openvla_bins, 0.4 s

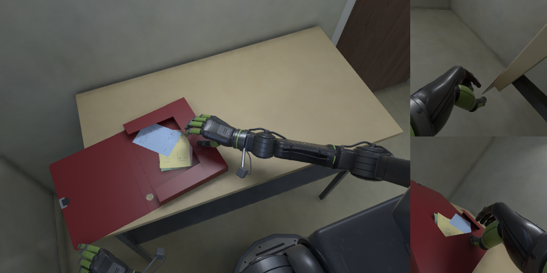R -33 5 967, -64 14 76, -68 -56 -47, 38, tips 15 21 124, 21 74 125, 4 74 125, -12 75 122, -28 77 109. L -336 322 864, -86 -13 50, 30 66 68, 15, tips 15 -26 124, 16 -68 125, 6 -43 74, -10 -40 66, -22 -39 59. Base. Camera 904, -4 -50 -86

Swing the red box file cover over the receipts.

128 128 128 128 128 128 120 128 127 128 128 128 128 128 128 128 128 128 128 128 128 128 117 115 135 128 128 128 12 128 125 128 128 132 128 128 128 128 128 128 128 128 128 128 128 128 128
